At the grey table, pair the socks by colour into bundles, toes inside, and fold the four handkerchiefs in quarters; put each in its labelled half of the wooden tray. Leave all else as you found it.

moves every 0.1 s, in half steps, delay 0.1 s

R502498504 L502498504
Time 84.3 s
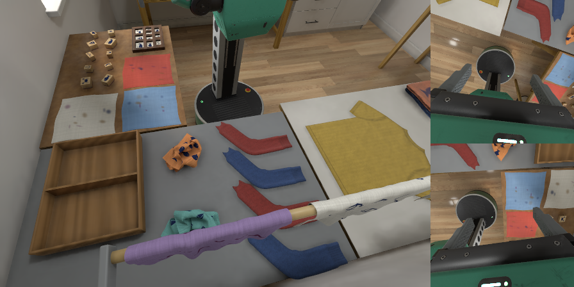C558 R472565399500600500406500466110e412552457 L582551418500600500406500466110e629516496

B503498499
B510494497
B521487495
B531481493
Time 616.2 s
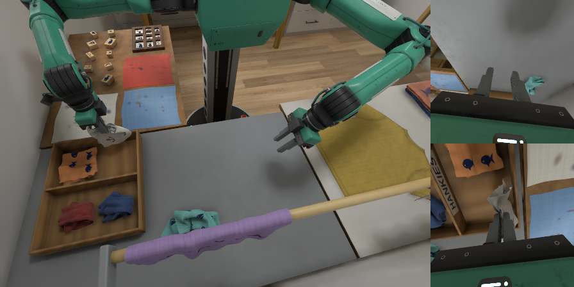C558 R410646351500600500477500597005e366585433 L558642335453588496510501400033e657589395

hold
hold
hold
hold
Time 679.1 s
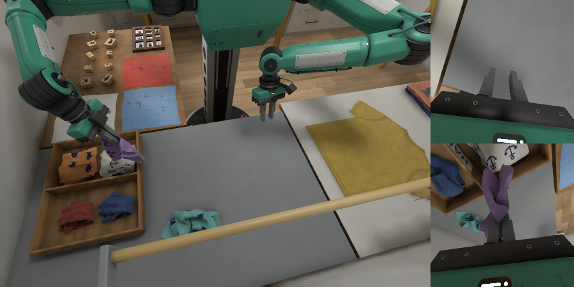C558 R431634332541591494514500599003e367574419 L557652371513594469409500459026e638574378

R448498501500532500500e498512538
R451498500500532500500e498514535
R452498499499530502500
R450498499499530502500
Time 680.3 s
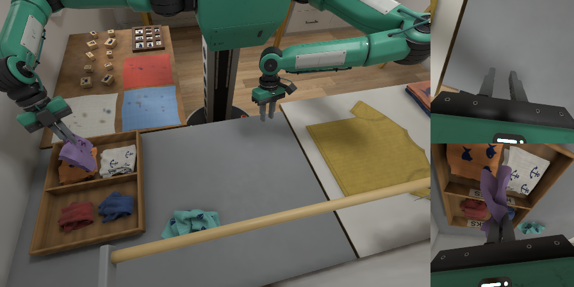C558 R395634330526591468578500563003e366578441 L557652371513594469409500459026e638574378

R451506505500532500500
R450508502500530500500
R451508500499526502500
R451512500499524502500
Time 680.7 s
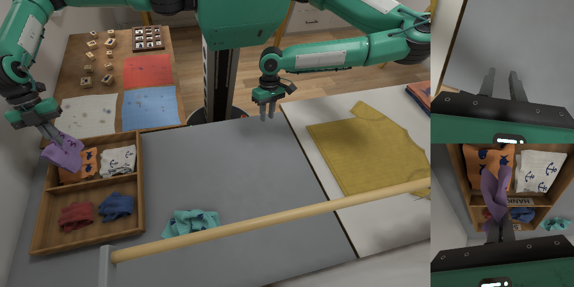C558 R384636330518591462591500542003e366578445 L557652371513594469409500459026e638574378

R452518499500520500500
R453534497500516500500
R458544498499514502500e499504487
R477530499499508502500
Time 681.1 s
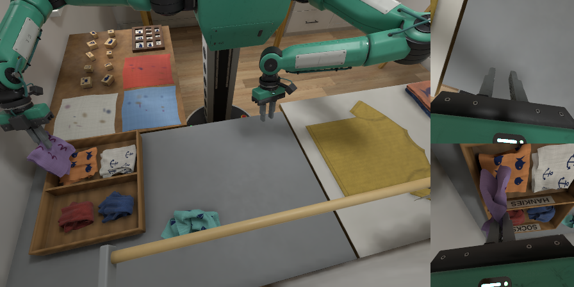C558 R374640330512591460596500528003e366577444 L557652371513594469409500459026e638574378

R493508500
R501498503500500500500
hold
hold
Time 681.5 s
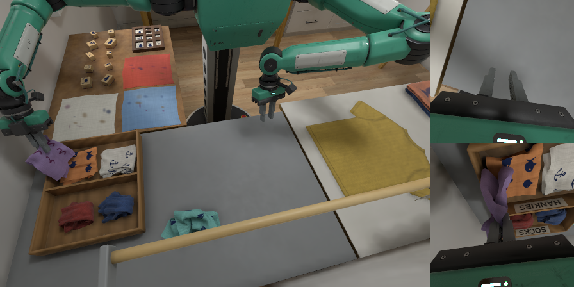C558 R369646329510591459597500523003e366578444 L557652371513594469409500459026e638574378

hold
hold
R503496502
hold
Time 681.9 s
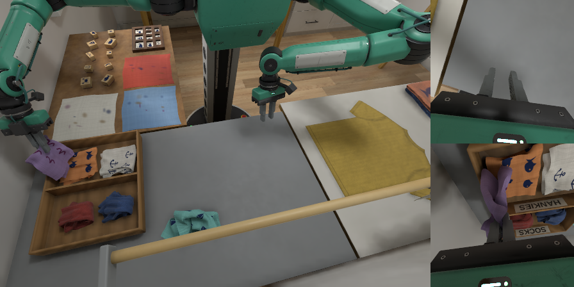C558 R369646329510591459597500523003e366578444 L557652371513594469409500459026e638574378

R503496502
hold
hold
hold
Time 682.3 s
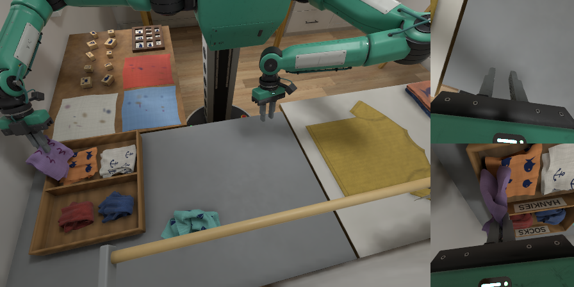C558 R370646329510591459597500524003e366578444 L557652371513594469409500459026e638574378

hold
hold
hold
hold
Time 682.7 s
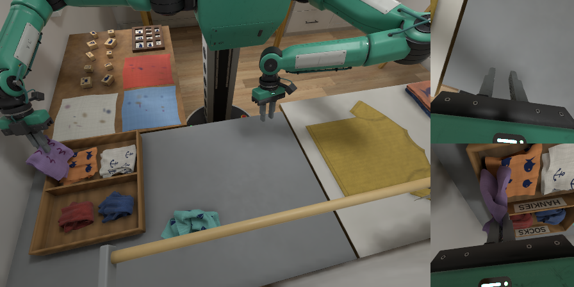C558 R370646329510591459597500524003e366578444 L557652371513594469409500459026e638574378

hold
R501500503
R501512503
R499526502
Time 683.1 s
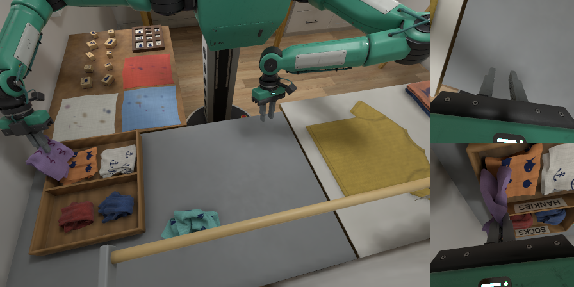C558 R370646329510591459597500523003e366578444 L557652371513594469409500459026e638574378

R499530502
R502530504499500502500
R509530504498500506500
R514528505498500511500
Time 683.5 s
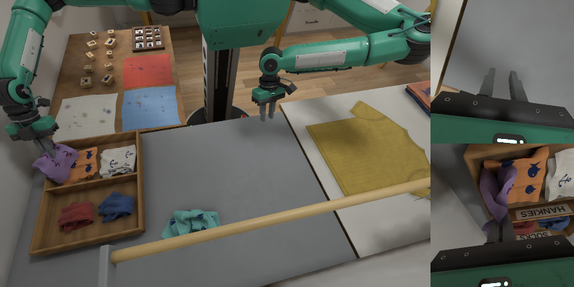C558 R370654329509591459597501524003e366577442 L557652371513594469409500459026e638574378

R517526507498500511500e500504493
R520524506498500511500
R520522506498500511500
R524522507498500511500
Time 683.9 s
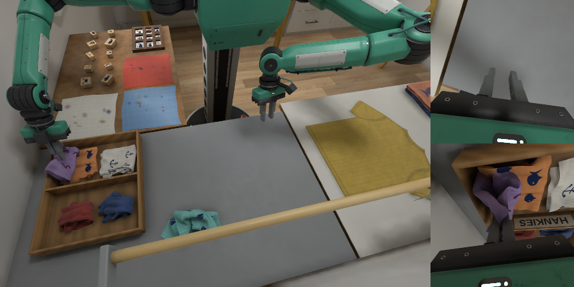C558 R373660330501590457597510523003e366577441 L557652371513594469409500459026e638574378

R524522507497500508500
R524520507498500506500
R526520508499500504500
R526520508499500504500
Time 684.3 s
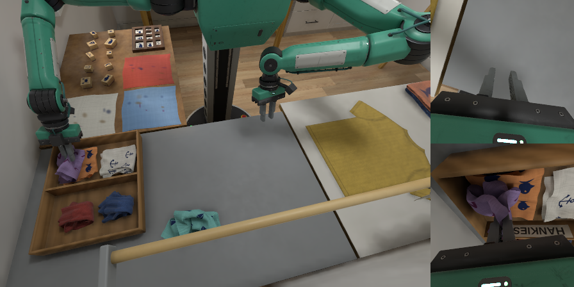C558 R378665331497590456596515523003e365576439 L557652371513594469409500459026e638574378

R529518508
R529518508499500502500
R529516508
R528514509
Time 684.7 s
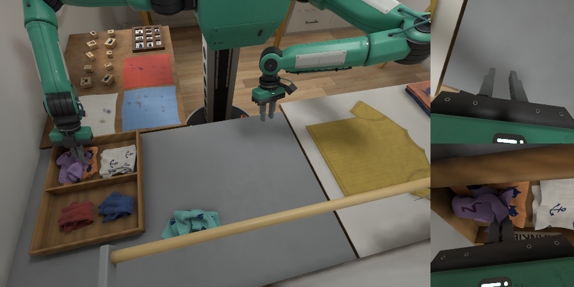C558 R383670332494589455596517523003e365576436 L557652371513594469409500459026e638574378

R517508507
hold
hold
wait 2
R508498503503500492511
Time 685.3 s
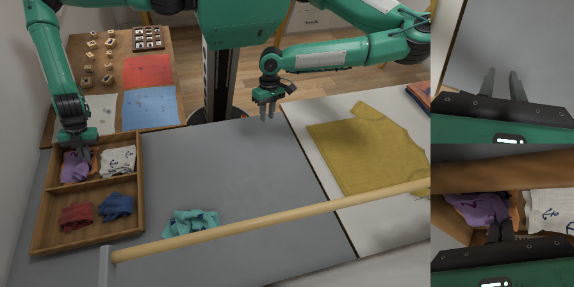C558 R387672333494589455596517523003e365576435 L557652371513594469409500459026e638574378

R513498502503500485527
R517498500504500481500e499502497
R520498502505500479516e500504493
R523494501505500479500e500502493
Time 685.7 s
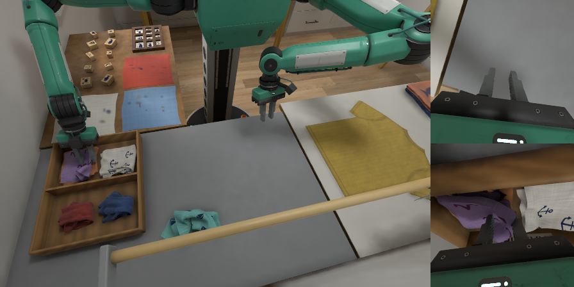C558 R389673333503591458597508523030e365576435 L557652371513594469409500459026e638574378

R522492500505500479500e500502493
R516494499502500482500
R510496500502500489500
R504496501501500496500
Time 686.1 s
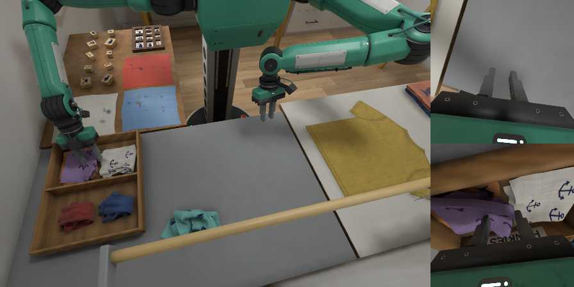C558 R393672333516591461597493523046e365576434 L557652371513594469409500459026e638574378

hold
hold
hold
R502462504496500512500 L499494487508494503500
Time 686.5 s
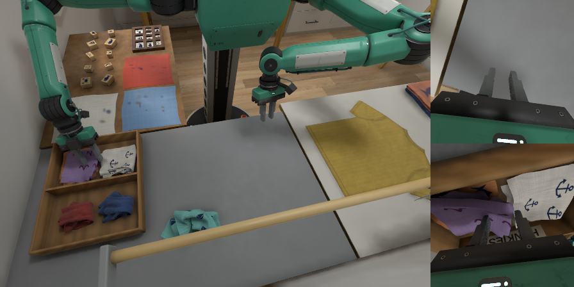C558 R394672333519590461597490523046e365576434 L557652371513594469409500459026e638574378

R504426505495500521500 L498490472514486505503
R512418504497496515500e501500530 L497486466516480509500
R519426496497490505500e502508518 L493484464519478511504
R527434485496488499500e501506503 L488484460521476512500
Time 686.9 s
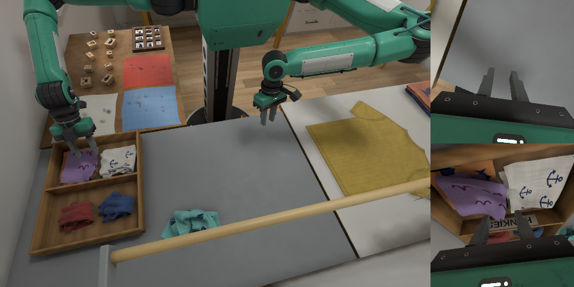C558 R396658333511591459597500526046e365576440 L556650365511597481414500449031e639573379

R535440481496490499500e500502490 L486484457518474512500
R544448479496488499500e499502480 L486484457517474514500
R547454477495488497500 L483484457519472515500
R549466475495488497500 L480488455516472516500
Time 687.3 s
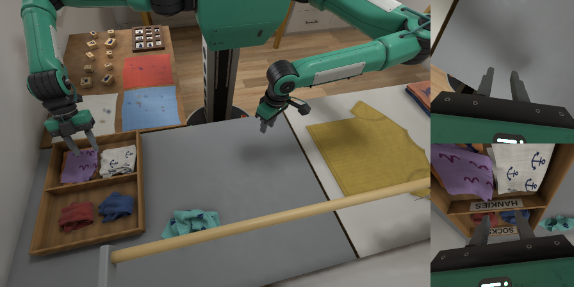C558 R402647329514589457594501533046e365577440 L553647356505600495424500435031e639575379

R548476472494486498500 L478490454515474517503
R550482469496484499500 L478492451515474517500
R554484467497484498500 L475490449512472518500
R559484463495482497500 L470490448512472518500e478518490
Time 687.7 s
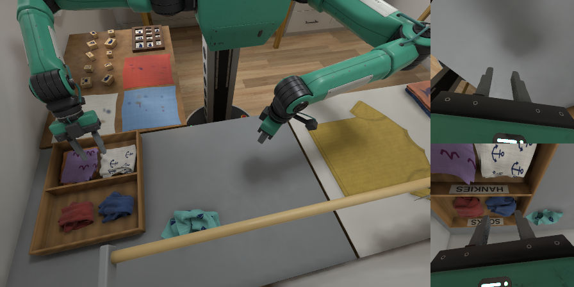C558 R415641322521587456590500544046e365576432 L548645343490599508442501419034e638579378

R560484461495482497500 L470492448511472520500e478516490
R562488460494482498500 L469492447511472520500
R564488457494482498500 L467494446508472520503
R564490457495482497500 L465492442506472519500
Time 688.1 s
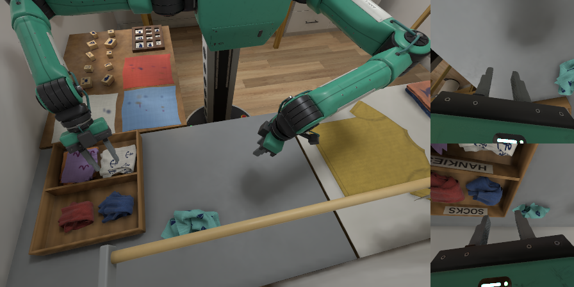C558 R428638313529585457583500556046e367575419 L541643331473595513461501408034e633583376

R564492457495480497497 L464494443506472519500
R563494458497480498497 L462496442505472518500
R561496457497480498500 L462498442503474517500
R559500456495480497500 L460502441501474516500
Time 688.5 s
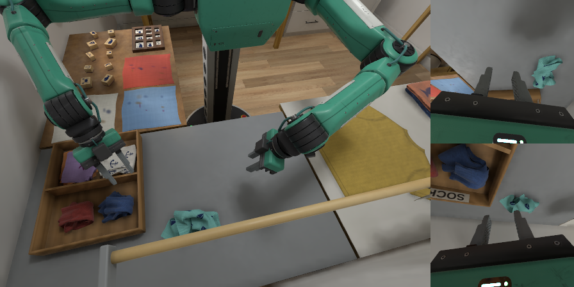C558 R443637303537584460573500568043e370573404 L533642317458590509481501402037e627588373

R559504456495480497500e528492427 L457506439500474514503
R559508456498480496500e532492425 L454508437500474514500
R559514456498480496500e537498426 L452512436498474513500
R559518453497480498500e540504428 L451516437498474513500
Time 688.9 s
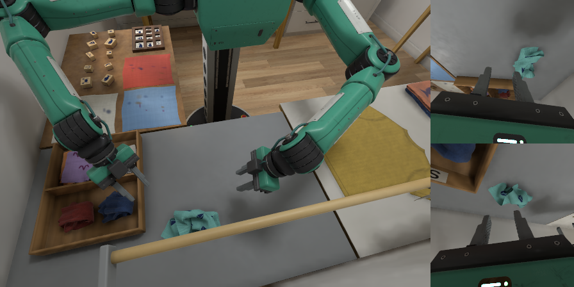C558 R456639293546581465561499579043e377572389 L523644302447585501501501400040e617592371

R560518451497480498500e545506427 L448518435499474512500
R560522451497478498500e552510429 L446520434498474511500
R555522455497480498500 L448520438496476509503
R534514475498488496500 L469512464497486505500
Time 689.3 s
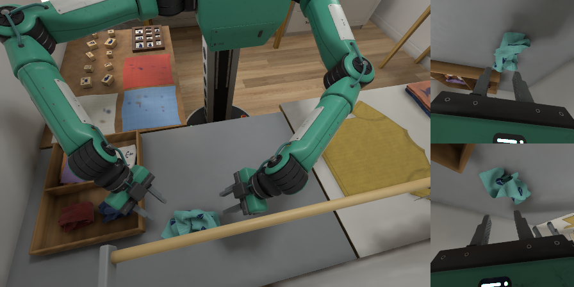C558 R469645282553580472548500588043e387573373 L511649286440580489520502402040e601596368

R512502494498496499500 L491502492
hold
hold
hold
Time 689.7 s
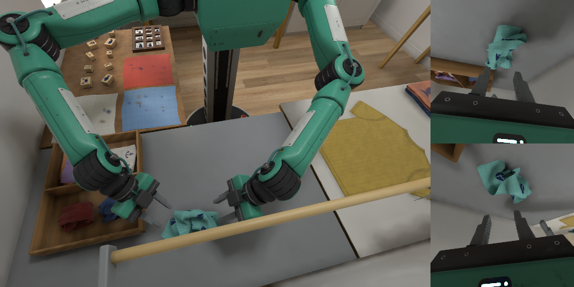C558 R472646280555579473544500590043e391575368 L509650283440579486524501403043e595597367

hold
R501498503
hold
hold
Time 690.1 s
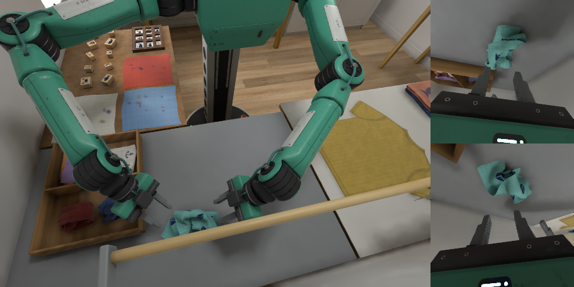C558 R472646280555579473545500590043e390575369 L509650283440579486524501403043e595597367

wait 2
L502496504
hold
L503496502
hold
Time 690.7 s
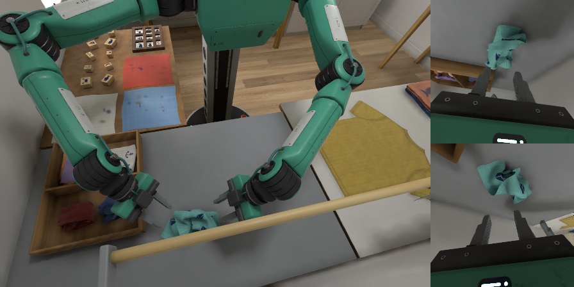C558 R472646280555579473545500590043e390575369 L509650283440579486524501403043e595597367

hold
hold
R499502497504490505500 L490504518499486502494
R497506493505482511497 L477510533499470502488
R497510493505480513500 L473514535498466503500
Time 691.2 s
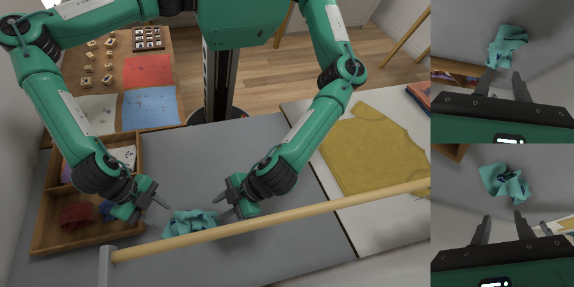C558 R472647279554581477540500592041e391575368 L507651285441578481531500405031e597597368

R497510493504478515500 L472514534499468504493
R496512492504476515500 L473518532499468504500
R496514492504476515500 L471518528498466503493
R497514491504474515500 L470518526498464503500
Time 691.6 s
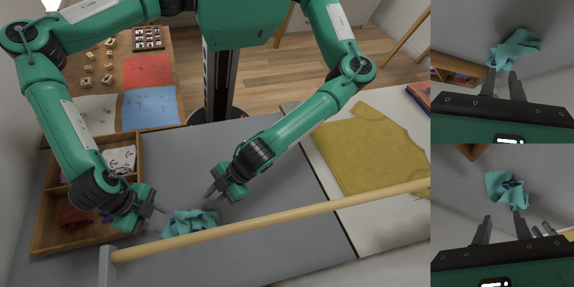C558 R471650277548587489523500597040e397575362 L501655292446576465554500416017e602596368

R497514491503474517497 L470520526499462504494
R497516491501472516500 L471524524501464503500
R497516493501472516500 L471524517499466502496
R499516494500474514500 L468526507497472501500
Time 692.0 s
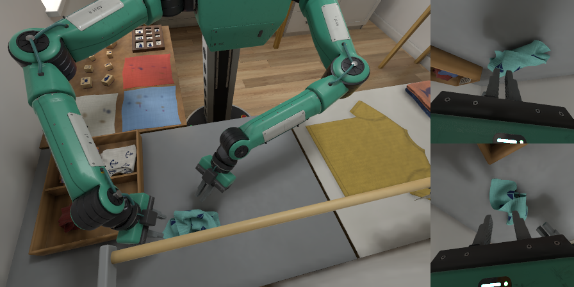C558 R470654274540592498505500600037e405576355 L495660296454575453573501431011e598596367

R498518496498476513497 L470530498499478502495
R497522498498478513500 L469534488500482500500
R498524499499480512500 L469538481500486500500
R500530500499484509500 L473540476e436520512
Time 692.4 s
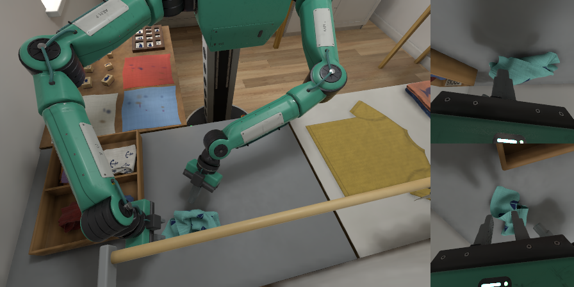C558 R469659273530595504486500599034e412578351 L487667295463575444584501445000e586603369

R502532501498488506500 L480538476
R502518504 L490522486
R502502504499498502500
hold
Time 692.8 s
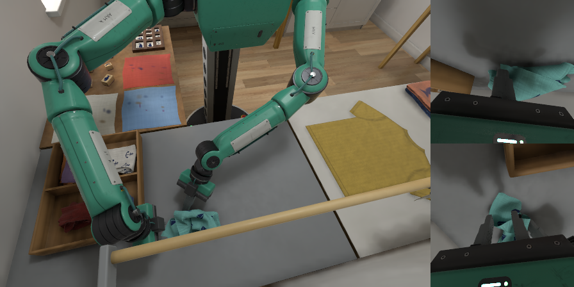C558 R469665272525597506477500597034e415580349 L482675290465575443585501448000e576606371

hold
L498504496
L494512491
L493514493
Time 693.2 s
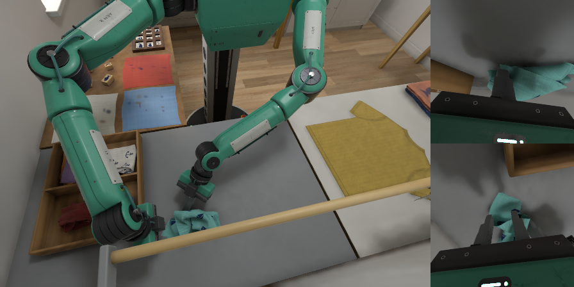C558 R469665273525597506477500597034e415580349 L482675289465574443585501448000e575607371

L496512495
L498506499
hold
hold
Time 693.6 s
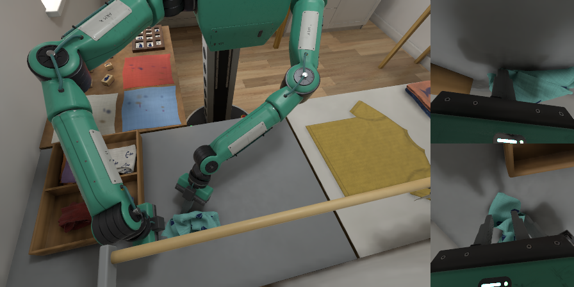C558 R469665273525597506477500597034e415580349 L481678287465574443585501448000e571608372

hold
L508500517
L512500535
L514500539
L514500536
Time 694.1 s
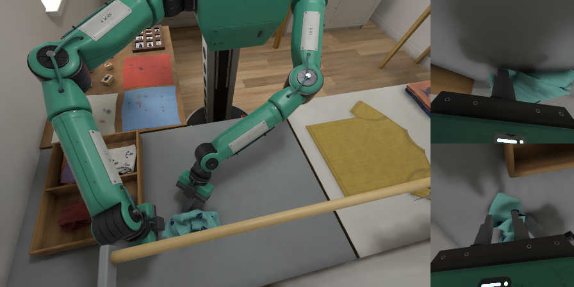C558 R469665272525597506477500597034e415580349 L482678291464574443585501448000e575608371

L512500532
L511498527
L507498522
L508498517
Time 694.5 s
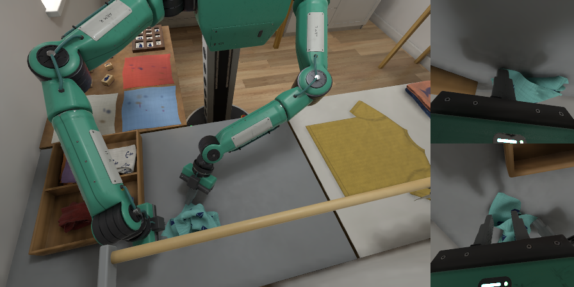C558 R469665273525597506477500597034e415580349 L483678296465574443585501448000e581609371

hold
L503494507500498500510
L501484506501498498507
L502476504502496497529
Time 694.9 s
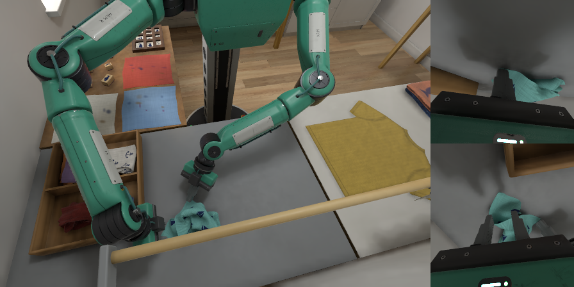C558 R469665273525597506477500597034e415580349 L484678299465574443586501448005e583609371

L502474501507486497500
L501478503511478495500e469482496
L501486503508484496500
hold
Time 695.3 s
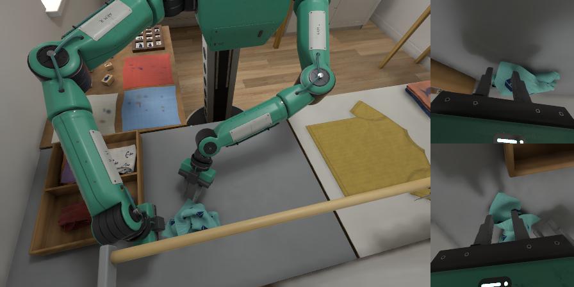C558 R469665273525597506477500597034e415580349 L484673299473578444590501457034e580606370

hold
hold
R505508503498508511500e517492490 L508496488501510498500
R507520505496516519500 L511496476504520498500
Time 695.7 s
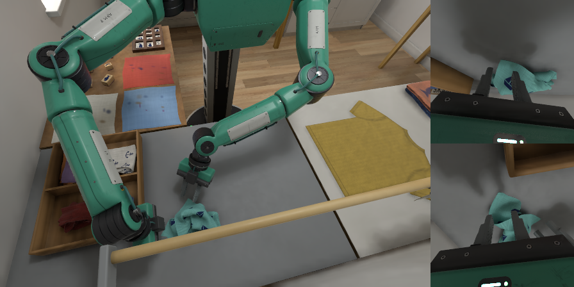C558 R469665273525597506477500597034e415580349 L485673299474579444591501459034e579605370

R507522505496516519500 L513496475504518498500
R504524505498512518500 L510498482503514499500
R502524504 L506500492
R501524503501502503500 L504504498500502500500
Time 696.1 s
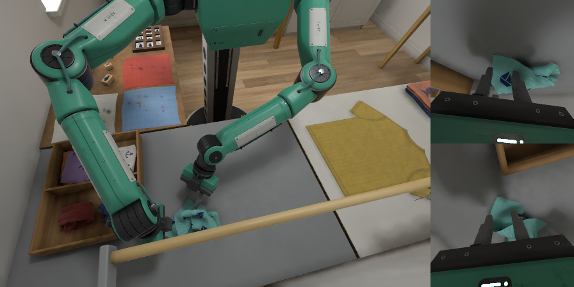C558 R470670273511599502487500599034e419578346 L487673294469581450585501448034e580603369

R501524503 L501512503
R502524501 L501518503
R501526503 L502520504
R501522503 L502518504
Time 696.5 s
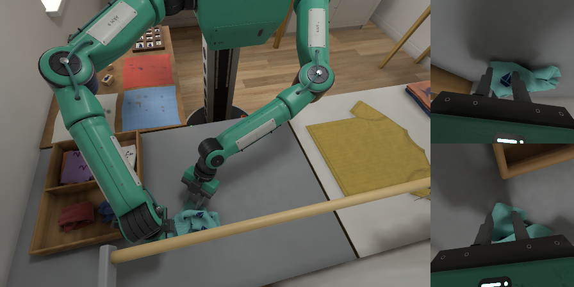C558 R470676273510599502488499599034e421581346 L487675294468581451585501447034e579605370

R501512503 L502510504
hold
hold
L502500501
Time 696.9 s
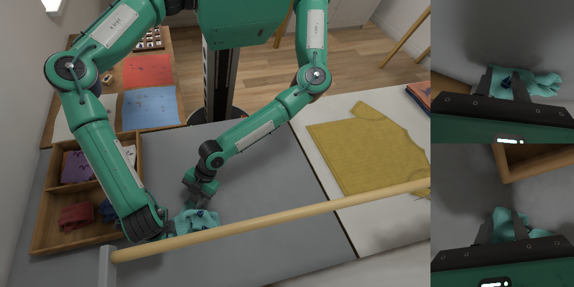C558 R470680273510599502488499599034e422583345 L487678294468581450585501447035e578606371

hold
R502498501499500502490 L502500501500500500490
R502498501499500502490 L502500501500500500490
hold
L502500504
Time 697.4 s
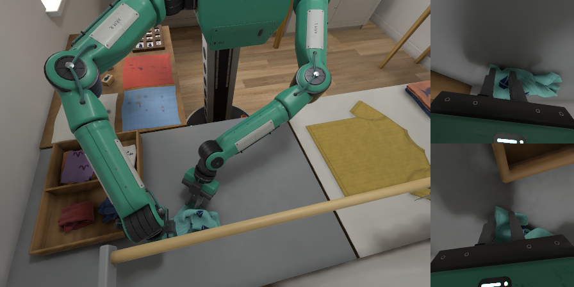C558 R470680273510600502488500599024e422583345 L487678293469581450585500447025e578606371

R501498503500500500492 L502500504500500500492
hold
hold
hold
R501498503500500500492 L501500503502500501492
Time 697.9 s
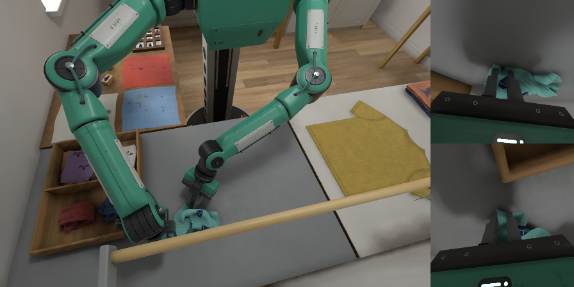C558 R470680273510600502488499599016e422583345 L487678294469581450585500447017e578606371

hold
L501500503500500500500
R503498502498500499503
hold
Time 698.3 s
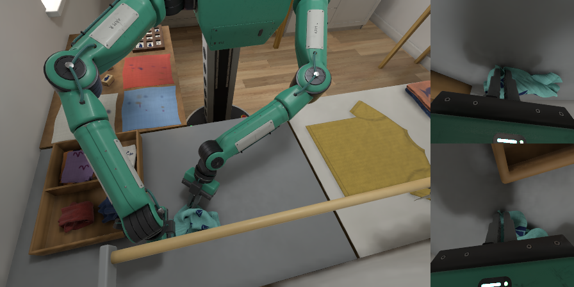C558 R470680273510600502488499599006e422583345 L487678294468581450585501447007e578606371

R501498503
R499498502500502500495 L503500502500500500495
R501498503500500500495
R501498503500500500495
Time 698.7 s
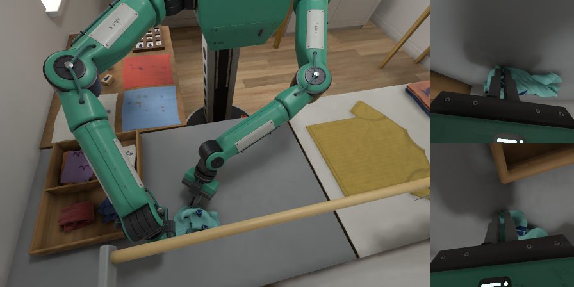C558 R470680273510599501489500599002e422583346 L487678294468581450585501447002e578606371

hold
R502498501
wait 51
R501490503 L502492504
R499484502 L504486505
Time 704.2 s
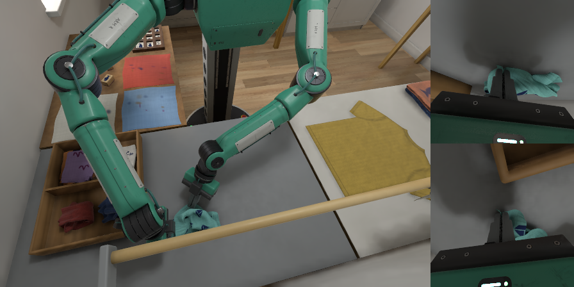C558 R470680273510599501489500599002e422583346 L487678294468581450585501447002e578606371

R499480502 L504480505
R499480504 L505480506
R499480502 L504480508
R499482502 L503482507
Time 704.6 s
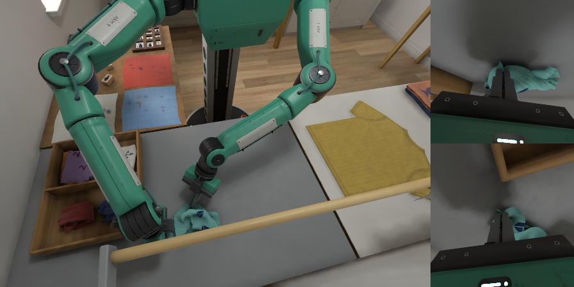C558 R469676273510599501489500599002e420581346 L488675294468581450585500447002e580605370

R501488503 L502488504
hold
hold
R502482504500502500500 L517482514500506500500
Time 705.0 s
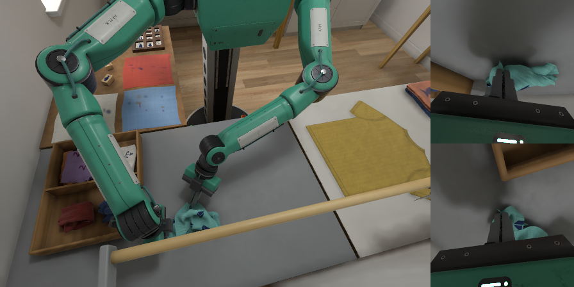C558 R469674273510599501489500599002e420580346 L488673295468581451585501447002e581603369

R502468504500504500500 L532468527500512500500
R503462507500504500500 L536460532501514498500
R503462509501504498500 L536462532503514499500
R500462510499506497500 L535460531503514499500
